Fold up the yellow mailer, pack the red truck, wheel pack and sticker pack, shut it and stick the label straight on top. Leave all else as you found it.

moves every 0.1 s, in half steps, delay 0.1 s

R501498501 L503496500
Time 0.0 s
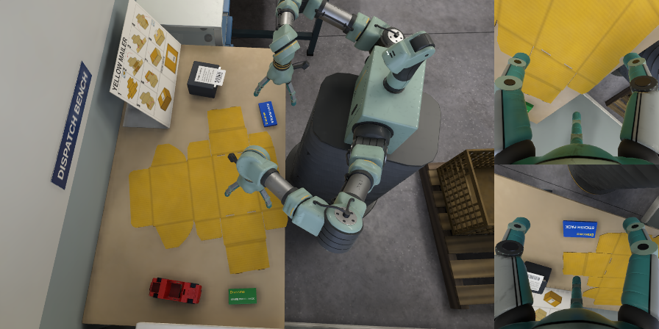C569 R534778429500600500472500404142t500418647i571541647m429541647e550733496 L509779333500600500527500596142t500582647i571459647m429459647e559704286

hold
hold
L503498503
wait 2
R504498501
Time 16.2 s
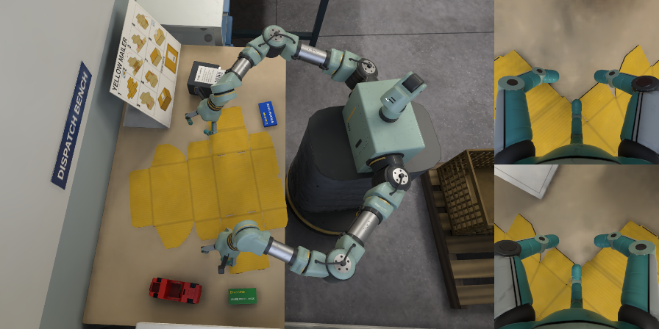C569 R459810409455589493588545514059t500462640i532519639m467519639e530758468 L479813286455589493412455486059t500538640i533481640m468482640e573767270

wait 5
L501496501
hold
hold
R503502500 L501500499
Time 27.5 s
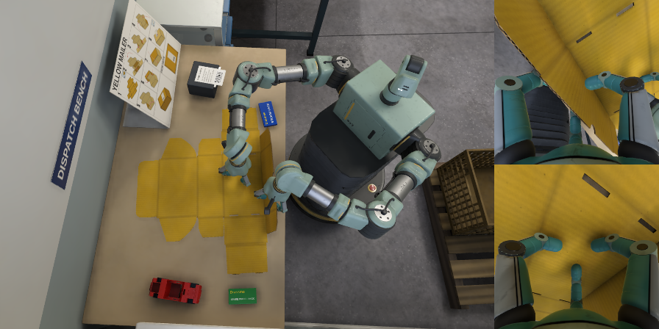C569 R497819360500600499600500505047t500468633i527516632m473515632e506761430 L526804332485599499401485496037t500522632i529483634m480485633e598751302

Rm495505504 L484506499499498475500t500498500m504506499
Rt500498502 L490508499499498483500t500498500m504506499
Lt500498500m504506499
Ri504502505 L496514499501500493500t500498500m504506499
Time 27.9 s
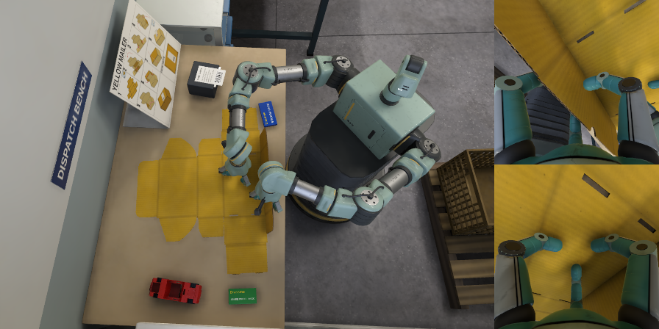C569 R497819360500600499600500505047t500468633i527516632m472515632e506761430 L524805332501600500400501495034t500520633i529483634m483487633e591749311

L496530499501500493500t500498500m504506499
Rt500499502i504503505 L494548497500500492500t500498500m504506499
Ri505503505m495506504 L494558497500500492500t500498500m504506499
L496556499498500493500t500497500m504506499
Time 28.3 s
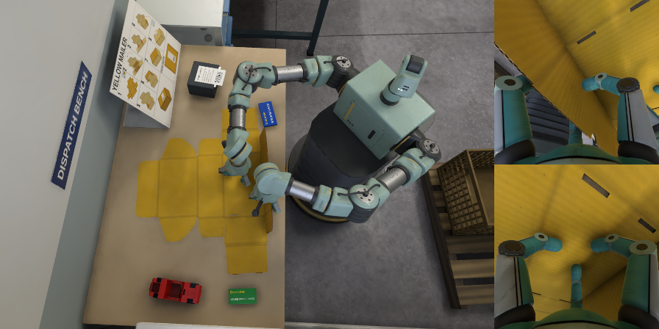C569 R497819360500600499600500505047t500468633i527516632m473515632e506761430 L524809332505600501400505495030t500517633i529483634m486489633e588752313

L496550499m504505499
L499544499t500497500m504504500
R503524503 L500538500t500497500m504504500
Ri506503505 L500530500t500497500m504504500
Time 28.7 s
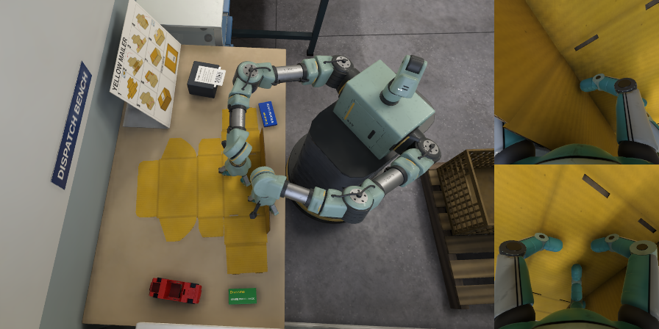C569 R497819360500600499600500505047t500469633i527516632m473516632e506761430 L523817332508600500400508496024t500514633i529483634m491493633e586756313

Rm494506504 L500522500t500497500m499501500
L500522500500500497500t500496500
Lt500496500
Ri507503505 Lt500499498i496502498m504504497
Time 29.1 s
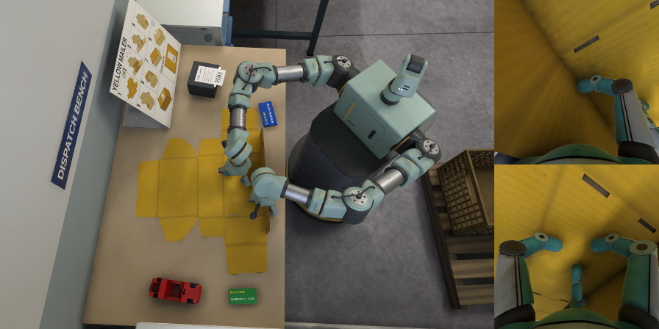C569 R497819360499600499600501505047t500469633i527516632m473516633e506761429 L523818332507600500400507495020t500510633i529483634m492494633e586757313

Lt500494495i488507495m511508492
R501516501t500498505i512506509m490509508 L503518500t500490491i482511490m516511485
R501480501t500491513i518510516m483513515 L503506500500496497500t500488491i483510491m517512484
R502442504500498500500t500474517i531517516m471520515 L506494500500492497500t500486490i489507493m516513485
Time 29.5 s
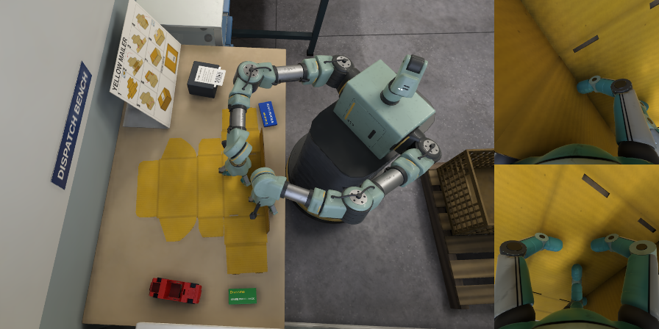C569 R497819359499600499600501505048t500469635i527516634m472517634e506761429 L523818332507600500400507495007t500509632i516491627m498494630e586757313

R506424514489492500500t500464511i538521510m464522509 L517492497500484497500t500485490i494503498
R512418525476484502500t500465501i538521498m466519498 L531494496500480497500t500484489i494503497m514514486
R523412535463478504500t500474497i520512496m482508497 L538510494500486497500m514514485
R530414538461476504500t500483497i509506498m491502499 L535524497500496497500
